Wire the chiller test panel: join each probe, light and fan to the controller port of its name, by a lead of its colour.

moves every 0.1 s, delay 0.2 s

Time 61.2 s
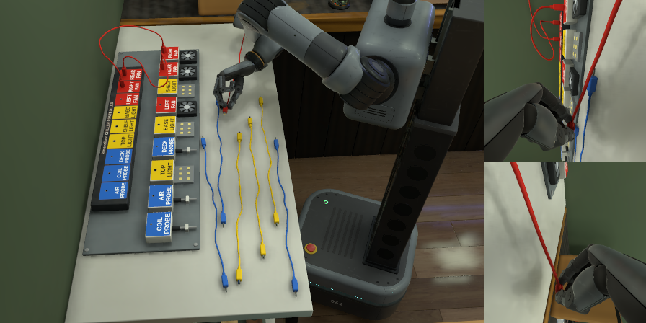C548 R503749640507563577405481524002t516536623i525559626m506551623r487542560e570652632 L487748534488563424598519500002t515463624i525440626m506449622r487459560e512656509

R482470477482501503500t505525489i498480492m500496498r500501498 L473470502518497501500t506474488i498521491m500505497r500499498
R481472476482501503500t506528487i498477490m500494496 L471472502518497500500t507470486i498523491m500507496
R480473475482500503500 L470474503518497500500t507471486i498523490r500500499
R478474473482500502500i498476490m500494497 L469474504518496501500t507471486i498524490m500507496
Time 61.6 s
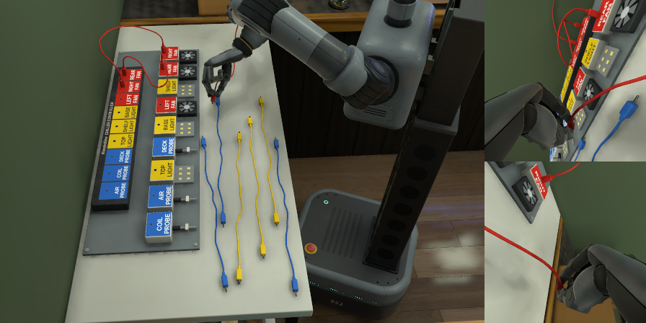C548 R496737630505580560406484529000t515539623i525560626m506548621r486543557e577648635 L477737535489580441598519509000t515461623i525440626m506452621r486457557e512648493

R477476471483501502500 L469475505518496501500
R475477469483501503500t507527488 L469476505518497501500
R474479467482500503500 L468478505518497501500
R473480466482500503500t508529486i498475489m500493496 L466479506518497501500
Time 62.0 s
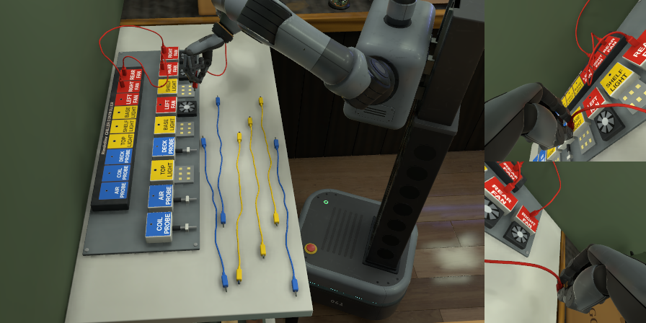C548 R486727617502593537406489533000t515539622i525560626m506547620r486543557e577648635 L464727538492593464597516519000t515460623i525440626m506452621r486458557e512647480

R472481466482501503500t508532483i498473488m500492495 L466481507518497501500
R471483465482501503500t509536480i498471486m500490493 L465483507518497501500t508469485i498525489m500507496
R470486463483500503500t509537478i498470485m500489493 L465485507518496501500t509465482i498527488m500509495
R470488462483500503500t509538478i497469485e479507488 L465488508518496501500t508469485i498525489m500507496e496507494
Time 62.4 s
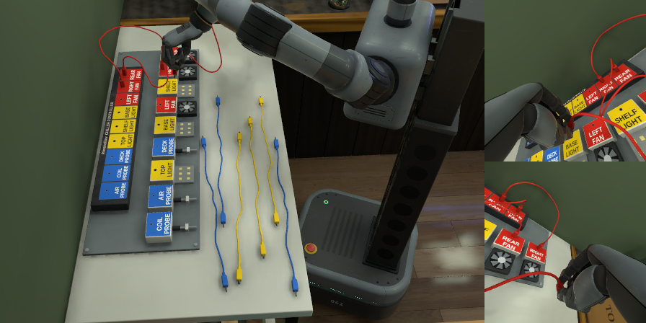C548 R474719601499599512407495537000t515539622i525560626m506547620r486543557e571650632 L449719541491599489595511527000t515460623i525440626m506452621r486458557e511649473

R470491462483501503500 L465490508518497502500t509466482i498527488m500509495
R470494462483501503500 L466493507517497501500t510462478i498529486m500511493
R470498461484501502500 L465497506517497501500t510461476i498530485m500512492
R470501461484500503500 L466502506516497501500t510460476i497531485
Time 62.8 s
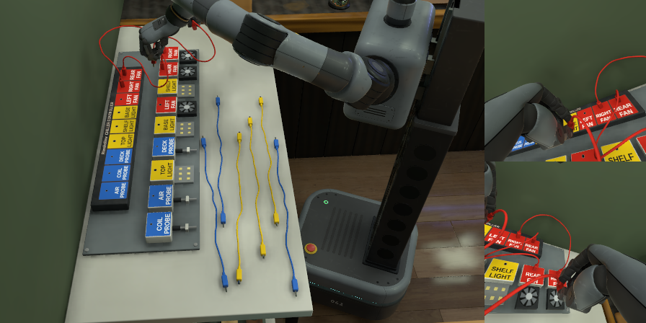C548 R461714584495599486408501538000t515540622i525560626m506546620r486543557e561654627 L434714545490598515594505535000t515460623i525440626m506453621r486458557e509654472

R471507460485500503500t510538479i497468485m500489493 L467506504516497501500t510461477
R474511461485501503500 L469510502516497501500
R477517460486501503500 L472517498514497501500
R479523460488501502500i497466484m500488493 L477524494513498501500t509459475i498530486
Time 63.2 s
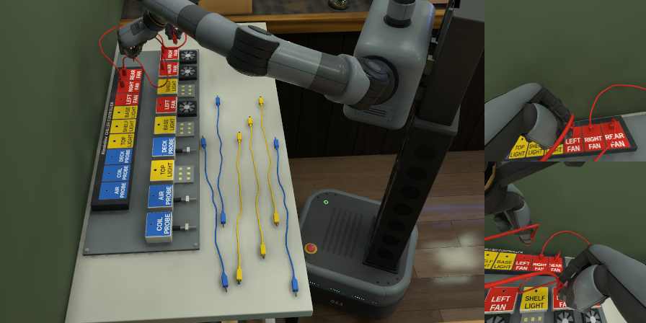C548 R448715566492593464408507538000t515540622i525561626m506546620r486543557e551663620 L419715548488592537592497539000t515460623i525440626m506453621r486458557e505661471

R484531463490501502500 L482531489512498501500
R488535466491500502500 L486535485510498501500
R493535473493500502500e489520486 L492535485507499501500
R497532480495501502500e492514488 L496532487505499500500t508465481i498527489m500510495r500499499
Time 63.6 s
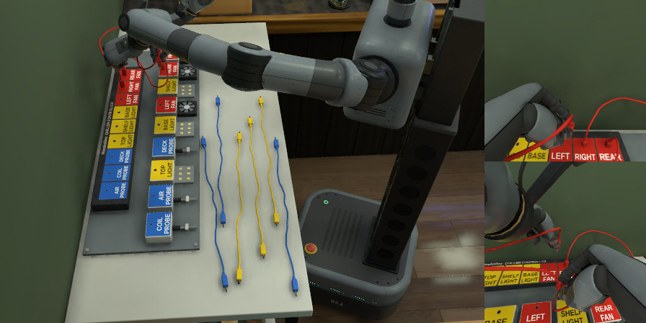C548 R440726549490585449408511537000t515540623i525560627m506545621r486543557e543674612 L410726544485584552590491542000t514459623i525440626m506453621r486458557e502671468

R500527487497501501500 L499527490503499500500t507470486i498524491m500507497
R501521492498500500500t509534483i498469486m500491494r500501499 L500521493502500500500m500507496
R500514497t508527488i498473488m500494496r500501498 L501515497t507469485
R500510499t508520493i498476491m500498499 L500510499
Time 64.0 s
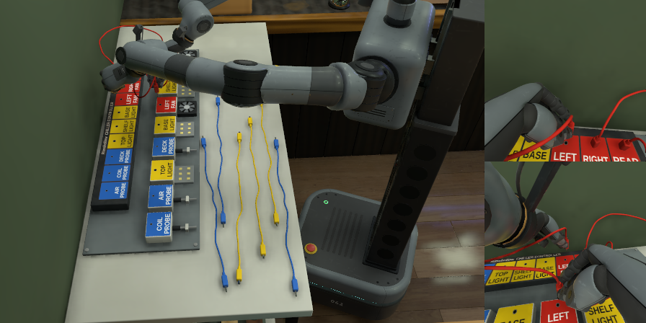C548 R439738541488582444408512537000t515540623i525560627m506545621r486543557e540679608 L408738540484581557590488542000t514460623i525439627m506453621r486457556e502675465

Rt503521492i498481493
R501501500r500500501
hold
hold
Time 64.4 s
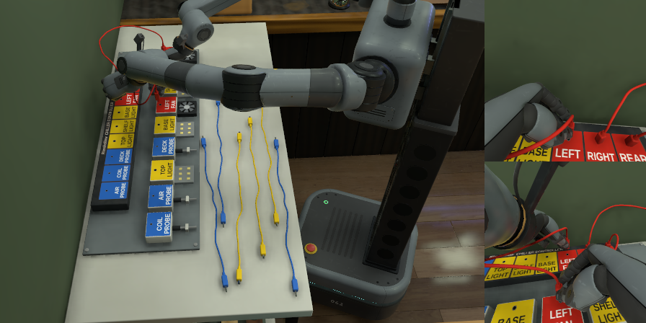C548 R439742540488581443408512537000t515538624i525560627m506545621r486543555e540681607 L408743539484580558590488542000t514460623i525439627m506453621r486457556e501677465

hold
hold
R501501500499500500500 L502502500499500499500
R503503500498500500500 L503505500
R503505500498500500500 L502507500499500499500
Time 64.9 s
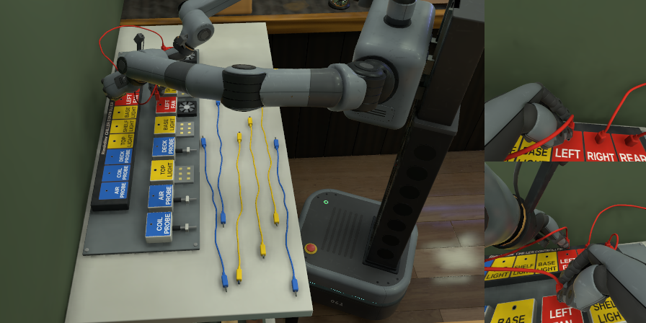C548 R439742540488581443408512537000t515538624i525559627m506546621r486544556e540681607 L408743539484580557590488542000t514460623i525439627m506453621r486457556e501677465

R502505501498500499500 L501507500499500499500
R501505500 L500506500
R500504500 L500505500
R500503499 L500504500
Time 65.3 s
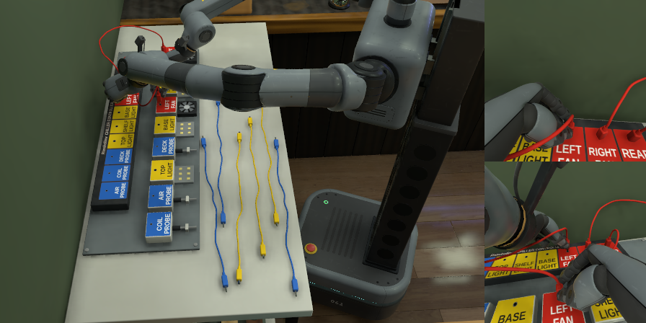C548 R440745540489579440408514536000t515538624i525559627m506546621r486544556e540683609 L409746539485581556590487542000t514460623i525439627m506453621r486457556e501678465

R500504500 L501504500
R500506500 L501506501t507467483i498526489m500509495e499498504
R500507500t505525490i498480493m500496498r500499500 L500508501t508463480i498528488m500511494e500499503
Rt505529487i498477491m500494496 Lt509460476i497530486m500513492
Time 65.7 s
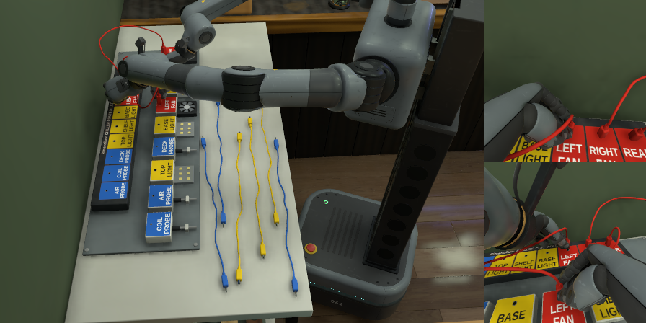C548 R440746540489579440408514536000t515538624i525559627m506546621r486544556e540684608 L409747539485581557590487542000t514460623i525439627m506453621r486457556e501678466

Rt506533484i498475490m500492495 Lt509458475i497531486
R499506500t507536481i498472488m500490494
Rt508539478i498470487m500489493
Rt508542475i497468486m500487492
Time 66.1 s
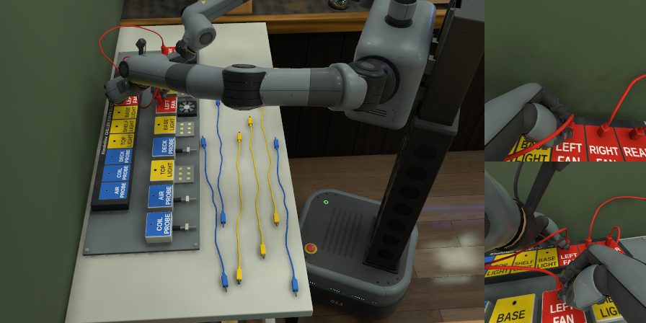C548 R440746540488579440408514536000t515539623i525560627m506545621r486543556e540684608 L409747539485581557590488542000t514459623i525439627m506453621r486457556e501678466

Ri497468485
hold
hold
R500506500 L499506500
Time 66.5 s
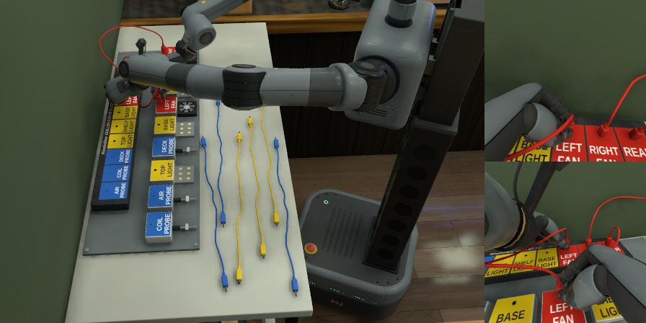C548 R440746540488579440408514536000t515540623i525560627m506545621r486543556e540684608 L409747539485581557590488542000t514459623i525439627m506453621r486457556e501678466

R501507499 L499507501
R501509499 L499509501
R501512500 L500512501
R501514500 L500514500
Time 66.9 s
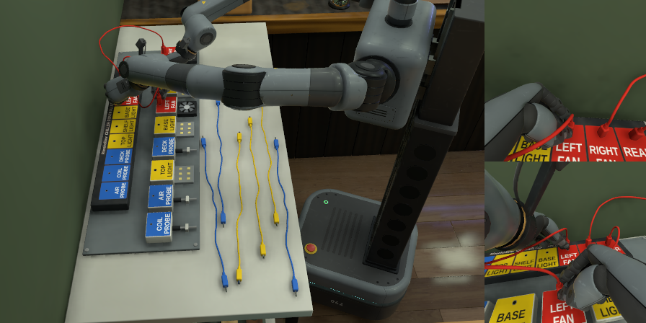C548 R440746540488579440408513536000t515540623i525560627m506545621r486543556e540684608 L409748539485581557590488542000t514459623i525439627m506453621r486457556e501678466

R501516500501500499500 L500516500
R502518499501505498500 L500515501
R503520498501510498500 L500518500
R502515495500514498500
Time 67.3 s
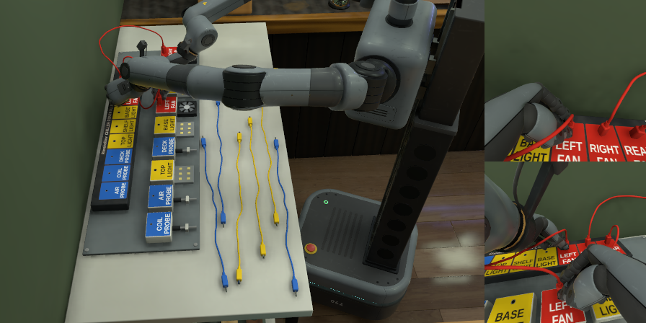C548 R441748540486579440409513539000t515540623i525560627m506545621r486543556e540683608 L409749539484580557590488542000t514458623i525439627m506453621r486457556e500679467

R502509496501515498500 L500517500498500498500
R501504497501510498500 L500513500
R500500498 L500509500
R499497499500501499500 L500505500
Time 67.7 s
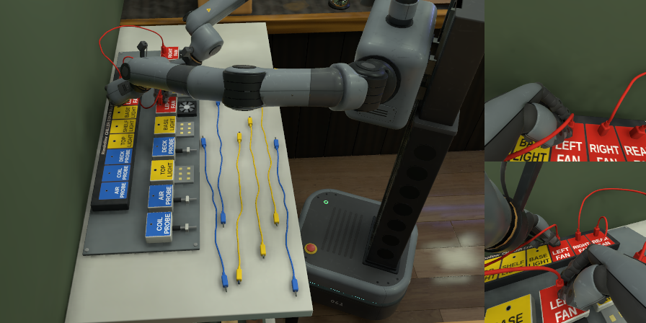C548 R441749540475579444418513555000t515541623i525561627m506545621r486543556e539675602 L409749539484580557590488542000t515458623i525438627m506453621r486457556e500679467

R500494499 L500501500
R500492499 L500500500
R500493499 L500499500
Rt507536480i497469487m500490493 Lt509461477
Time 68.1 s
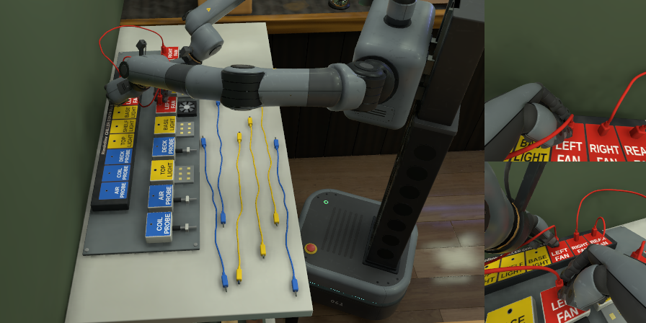C548 R441747539475579444418514556000t515541623i525561627m506544621r486543556e540673602 L409749539485581556590487542000t514458623i525439627m506453621r486457556e501678466

Rt506530486i498473490m500493496r500501499 Lt507467483i498528489m500510495
Rt504523491i498476492m500496498 Lt506472486i498525490m500507496
Rt503520492i498478492m500498499 Lt506469485i498526490m500508495
hold
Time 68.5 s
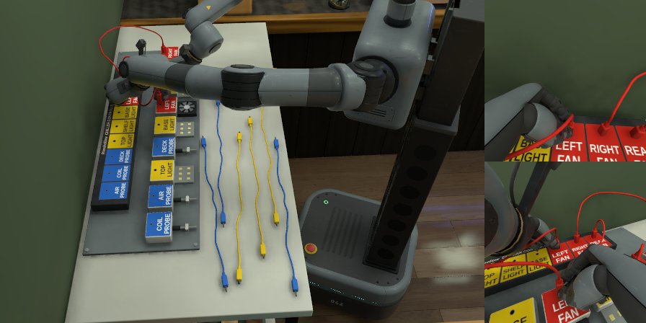C548 R441747539475579444418514556000t516540623i525561628m506545621r486543555e540673602 L409749539485581556590487542000t515459623i525439627m506453622r486457556e501678466

hold
R500496500 L501500500
R500492500 L501501500
R501490500
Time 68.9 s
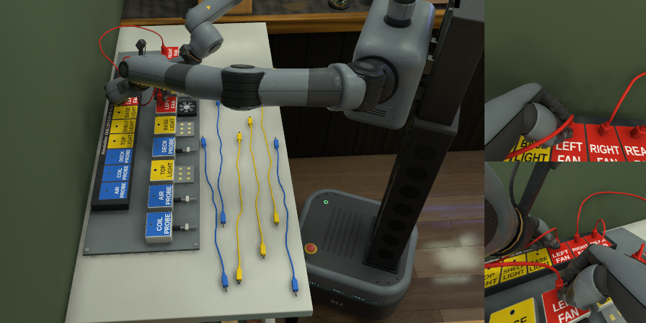C548 R441746539475579444418514556000t515540624i525561627m506545621r486544555e540673602 L409749539485581556590487542000t514459623i525439627m506453621r486457556e501678466

R501492500m500497498r500499501
R500494500 Lt507467483i498528489m500510495
R500495500 Lt508463480i498530487m500511493
Lt509460476i497532485m500513491
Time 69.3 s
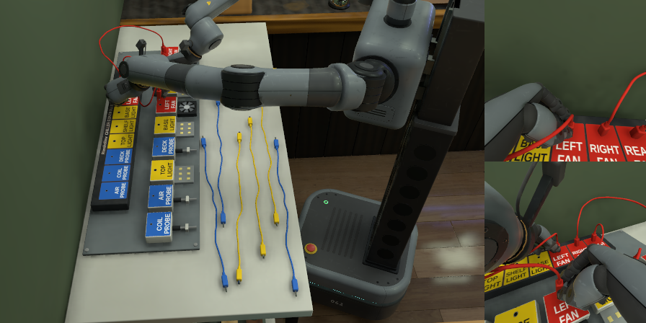C548 R441743539475579444418514556000t515540623i525561627m506545621r486543556e540672603 L409749539485581556590487542000t515459623i525439627m506453622r486457556e501678466

Lt509458475i497533485m500514491
hold
hold
hold
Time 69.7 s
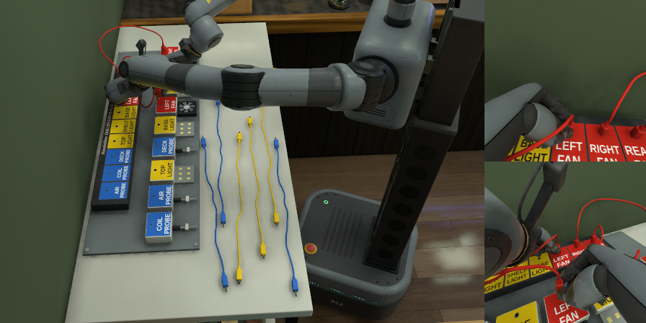C548 R441742539475579444418514556000t515540623i525561627m506545621r486543556e540671603 L409749539485581556590487542000t514459623i525439627m506453621r486457556e501678466

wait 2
L500500500t510456471i497535483m500516489
L500498500t511454469i497536483m500517489
L500497500t511453468i497537482m500517488
L500495500t509458474i497534485m500514491
L500494500t508463480i497530487m500511493r500500499
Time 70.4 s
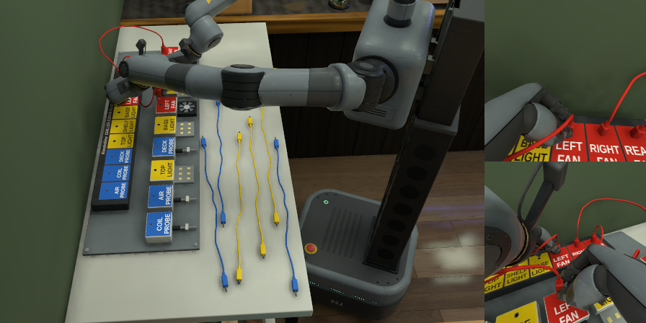C548 R441742539475579444418514556000t515540623i525561627m506545621r486543556e540671603 L409749539485582556590487542000t514458623i525439627m506454621r486457556e501678466

L500493500t507469486i498526490m500508496
L500492500t507466482i498528488m500510494
L500491500t508461478i497531487m500512492r500500501
L500491500t509456473i497534485m500515490
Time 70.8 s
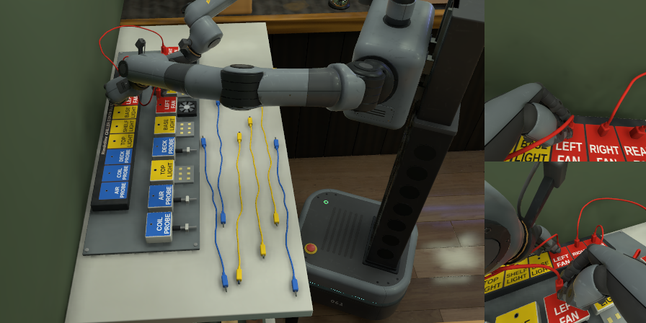C548 R441742539475579444418514556000t515540623i525561627m506545621r486543556e540671603 L409748539486582556590487542000t514459624i525439627m506453622r486457555e501678466

L501491500t511453469i497536483m500517489
L502497499m500516489
L500497499t509459476i497532486m500513492r500500499
L500490499t507465482i498529489m500510494r500499498
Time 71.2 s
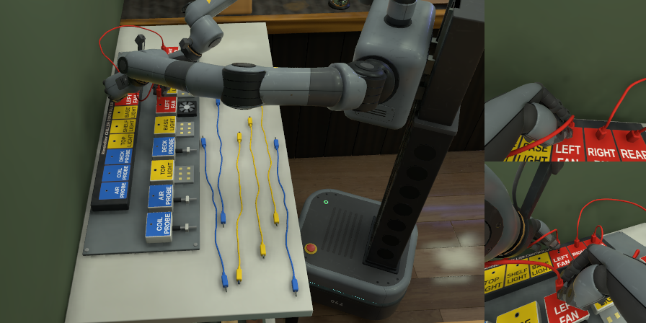C548 R441742539475579444418514556000t515540623i525561627m506545621r486543556e540671603 L409744539485581556590487542000t514459624i525439627m506454622r486457556e501677466

L500484500t506471487i498525491m500507496
L501487500t506474489i498524492m500506497r500500499
Lr500500501
hold
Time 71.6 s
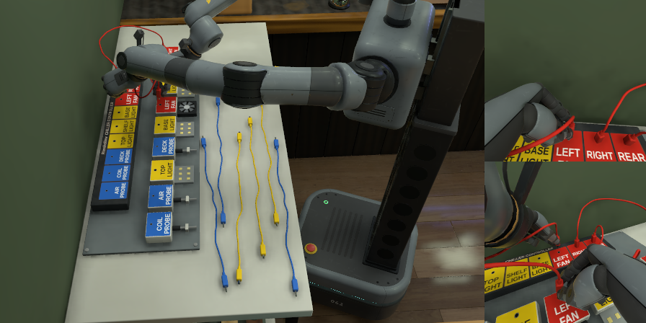C548 R441742539475579444418514556000t515540623i525561627m506545621r486543556e540671603 L409740539485581556590487542000t514460624i525440627m506454622r486456555e502675465

hold
hold
R505495505504499499500 L507496495496501500500
R509492511508498499500 L515491490492501500500
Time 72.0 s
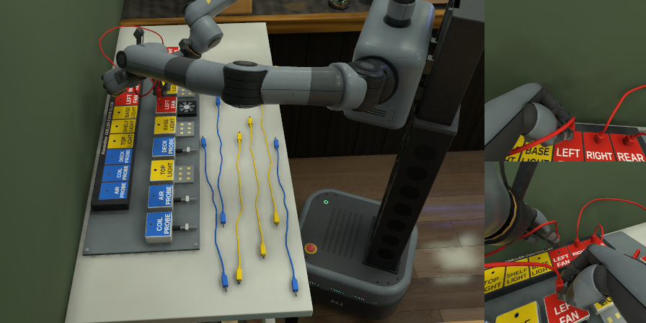C548 R441742539475579444418514556000t515540623i525561627m506545621r486543556e540671603 L409740539485581556590487542000t514461624i525441627m506454622r486456556e502675465

R514489517512497499500 L521486484488501499500
R519488521515495498500e511475505 L525485479485502499500t506468486i498524491m500507496r500501501
R520487523517495498500t504524490i498477492m500496498e512473504 L529486477483503498500t507464482i498527489m500509494
R520489524518495497500t505528488i498475491m500494497 L531488477482503498500t508459479i498529488m500511493
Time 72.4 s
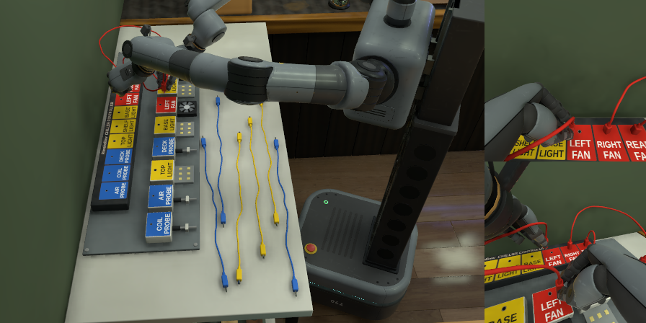C548 R447739546479588457416506554000t515540623i525561627m506545621r486543556e544663605 L417735532487590543591493542000t514461624i524441627m506455622r486457556e505668460

R521491523519495497500t506532484i498472489m500492495 L532489477482503498500t509455475i497532486m500513491
R521493522519494497500t506535482i497470488m500490494 L533492477481503498500t510452470i497534484m500515489
R521494522519494498500t505531484i498472489m500492495 L533493477481502498500t512449466i497537482m500517487e513483492
R521496523519495498500t505531485 L533495477481502498500e512484494
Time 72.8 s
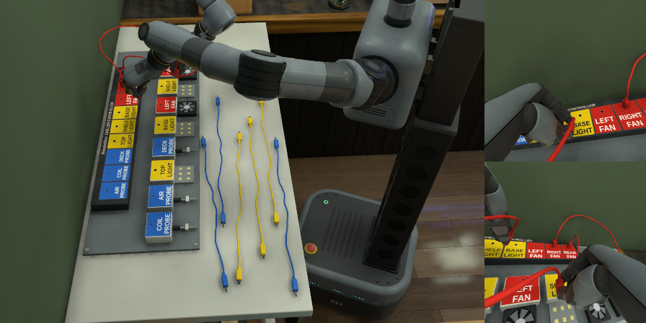C548 R456735557485597481412495547000t516541623i525561628m506545621r486543556e549654606 L431731522491598519592501538000t514460624i525441627m506455622r486457557e511660454

R522498523519495497500t504524490i498476492m500496498r500501499 L533497478481503498500
R522499522519495497500t504523490 L533499478481503498500
R522501522518495497500t505528487i498474490m500494496 L533501477481502498500
R521503522518495498500t504524490i498477492m500496498 L533503477481502498500
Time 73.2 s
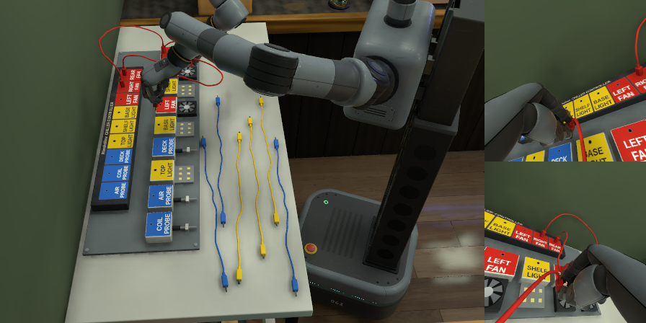C548 R465734568488599508408486537000t516540624i525561627m506545621r486543556e554646606 L445729511494600493594509534000t514460624i525441627m506455622r486457557e516655451

R521505522519495498500r500500501e507486490 L534505478481503498500
R520506521519495497500t504522491i498478492m500497498e506487487 L535507479481503498500
R519507520519495497500t504524490i498477492m500496498 L536510479481502497500
R518508519519495497500t504522491i498478492m500497498 L537512480481502497500
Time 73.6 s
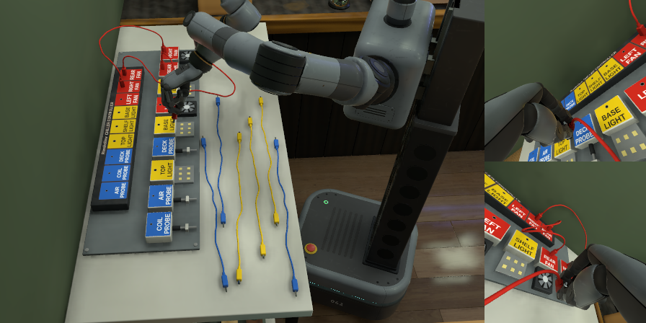C548 R474735579490594534405481526000t516540624i525561627m506545621r486544556e557640602 L460730501495594466595514526000t514460624i525441627m506455622r486457557e518652449

R516509518519495498500 L538514482481503498500e498494511
R515511517518495498500 L539517483481503498500e495494516
R514514516518495498500 L540520484481502498500
R513516515518495497500 L539523485482502498500
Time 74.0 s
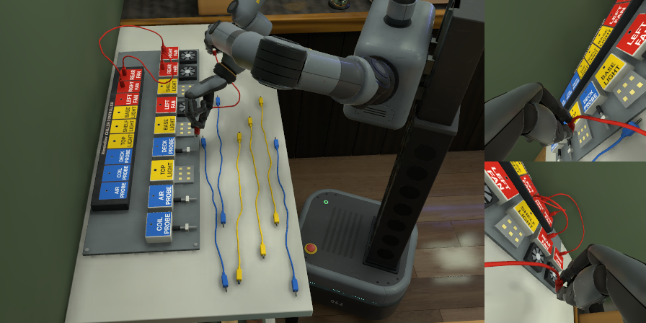C548 R481739588489581557403478512000t516540624i525561627m506545621r486544556e557639596 L476735493496582442597518518000t514460624i525441627m506455622r486457557e518650453

R511518514517495498500 L534524486484502498500
R509519511515496498500 L528524488486501498500
R506518507511497499500 L518522493490501498500
R504516504507498499500 L510518498493501499500
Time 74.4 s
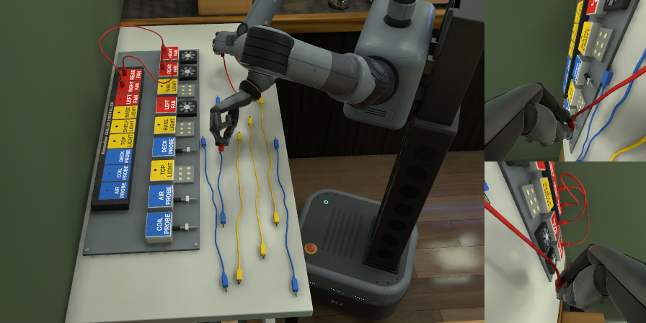C548 R486746594487565575402480500000t516540624i525561627m506545621r486544556e553642588 L491745486495565425598519510000t514460624i525441627m506455622r486457557e511653464

R503510501504499499500 L505511500496500499500t511451469i497536483m500516489
Lt510457475i497532485m500513491r500499499
Lt508463481i498528488m500510493r500499498
L500499499t507470487i498524491m500507496
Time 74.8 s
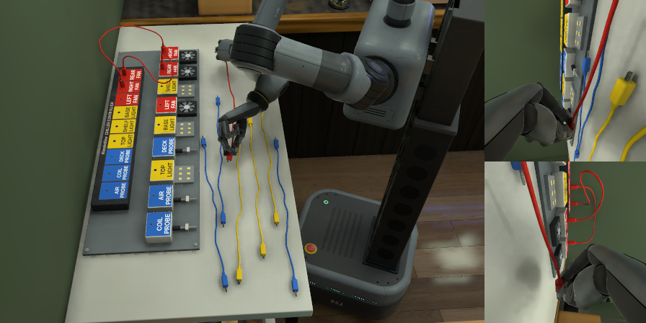C548 R487750595486560579402481497000t516540624i525561627m506545621r486544556e550646585 L493749486496560420598518508000t514460624i525441627m506455622r486457556e507656471

R500501500 Lt506472489i498523492m500506497
R499507500 Lr500500501
R499513500
R500515500 Lt506470487
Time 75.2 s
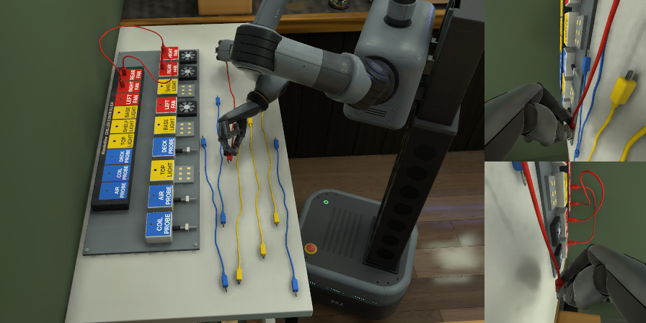C548 R487751595486560579402481497000t516540624i525561627m506545621r486544556e549647585 L493749485496560420598518508000t514462625i524441627m506455622r486457555e508656470

R501515500
R500512501
R500509501t502517494i499483495
Rt501506499i500494499m500499500
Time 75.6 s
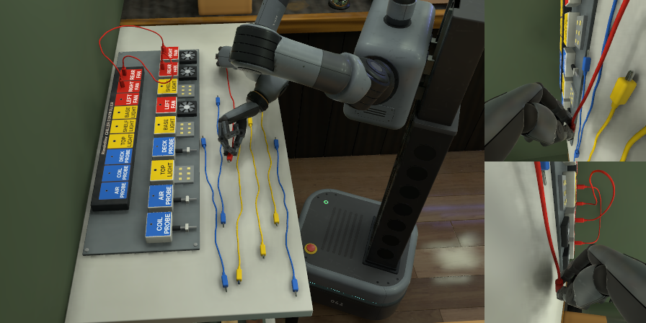C548 R487757595486560579402481497000t516540624i525561627m506545621r486544556e546651584 L493749485496560420598518508000t514462625i524441627m506455622r486456556e508656470

Rt500499500i500501500m500501500
Rt500499500i500501500m500502500
Rt499499499i500503500m500503500
Rt499499499m500503500
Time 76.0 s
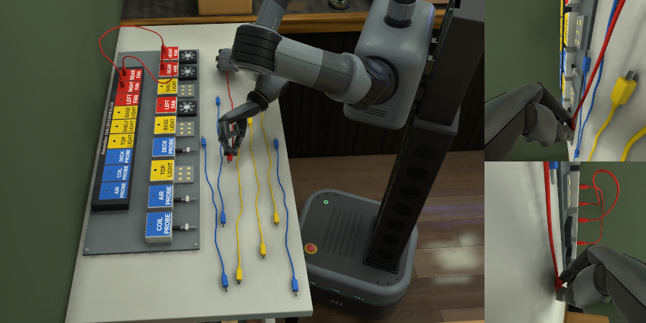C548 R487758595486560579402481497000t516537624i525562628m506545621r486544556e546652583 L493749485496560420598518508000t514462625i524441627m506455622r486456556e508656470

Rt500496499i501507499m500508501r500499502
Rt501490499i501511497m500515502r500498505
R500500500t501487500i501512497m500518503r500497506
Rt500492500i500504498r500498507
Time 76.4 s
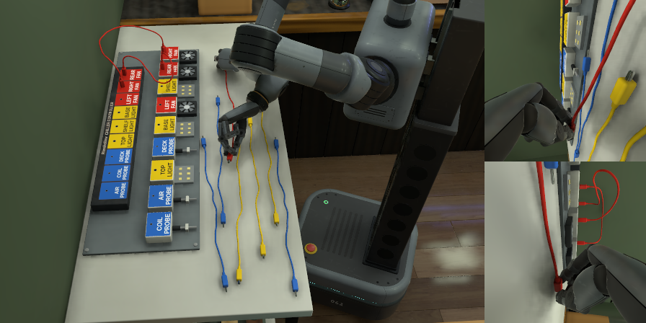C548 R487758595486560579402481497012t516533623i525567627m506554622r487542558e546652583 L493749485496560420598518508000t514462625i524441627m506455622r486456556e508656470

Rt500497500i500498499m500507501
Rr500500503
Rm500502500r500500502
Ri500499500
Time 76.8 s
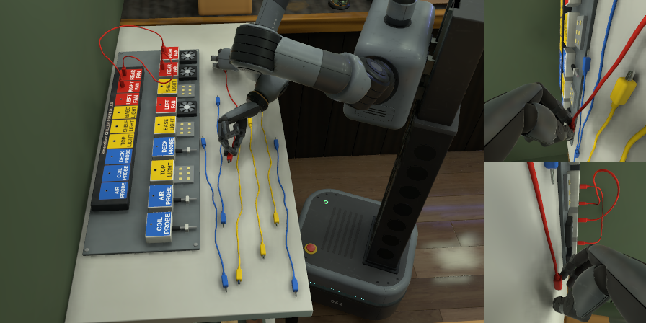C548 R487758595486560579402481497027t517525623i526570624m506568624r487540566e546652583 L493749485496560420598518508000t514462625i524441627m506455622r486456556e508656470

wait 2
R500499500
R500495500
R501490500t500502500i500498500m500498500
R501487500t500504500i500496500m500496500
R500486500t500501500i500499500m500499500
